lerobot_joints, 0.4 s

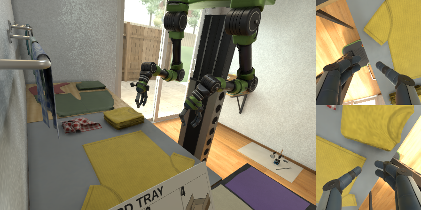R joints -11 -25 131 11 -69 163, 354 -146 997, 0 -1 -100, -88 -47 0, 30, tips 0 -24 145, 12 22 146, -12 22 146. L joints -6 -42 140 16 -61 154, 263 178 996, 0 0 -100, 88 -47 0, 34, tips 0 26 145, 12 -25 147, -12 -25 147. Torso joints 772. Base. Camera 928 640 1382, -63 -69 -36, -76 64 12
{"right_j1.pos": -11.1, "right_j2.pos": -24.6, "right_j3.pos": 131.4, "right_j4.pos": 11.3, "right_j5.pos": -68.7, "right_j6.pos": 162.6, "right_grip.pos": 24, "right_thumb_x.pos": 0.0, "right_thumb_y.pos": -24.3, "right_thumb_z.pos": 145.4, "right_index_x.pos": 11.5, "right_index_y.pos": 22.4, "right_index_z.pos": 146.2, "right_middle_x.pos": -11.5, "right_middle_y.pos": 22.4, "right_middle_z.pos": 146.2, "left_j1.pos": -5.5, "left_j2.pos": -41.8, "left_j3.pos": 139.8, "left_j4.pos": 16.0, "left_j5.pos": -61.3, "left_j6.pos": 154.2, "left_grip.pos": 27, "left_thumb_x.pos": 0.0, "left_thumb_y.pos": 25.8, "left_thumb_z.pos": 145.4, "left_index_x.pos": 11.5, "left_index_y.pos": -25.0, "left_index_z.pos": 146.8, "left_middle_x.pos": -11.5, "left_middle_y.pos": -25.0, "left_middle_z.pos": 146.8, "t1.pos": 771.9, "forward.pos": 0.0, "left.pos": 0.0, "turn_left.pos": 0.0}

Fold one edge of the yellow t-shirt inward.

{"right_j1.pos": -10.6, "right_j2.pos": -24.8, "right_j3.pos": 131.6, "right_j4.pos": 11.7, "right_j5.pos": -68.6, "right_j6.pos": 162.1, "right_grip.pos": 24, "right_thumb_x.pos": 0.0, "right_thumb_y.pos": -24.1, "right_thumb_z.pos": 145.1, "right_index_x.pos": 11.5, "right_index_y.pos": 22.8, "right_index_z.pos": 146.3, "right_middle_x.pos": -11.5, "right_middle_y.pos": 22.8, "right_middle_z.pos": 146.3, "left_j1.pos": -6.5, "left_j2.pos": -42.0, "left_j3.pos": 139.9, "left_j4.pos": 15.3, "left_j5.pos": -61.0, "left_j6.pos": 155.3, "left_grip.pos": 27, "left_thumb_x.pos": 0.0, "left_thumb_y.pos": 25.7, "left_thumb_z.pos": 145.5, "left_index_x.pos": 11.5, "left_index_y.pos": -25.3, "left_index_z.pos": 146.2, "left_middle_x.pos": -11.5, "left_middle_y.pos": -25.3, "left_middle_z.pos": 146.1, "t1.pos": 771.8, "forward.pos": 35.3, "left.pos": 75.8, "turn_left.pos": -3.0}
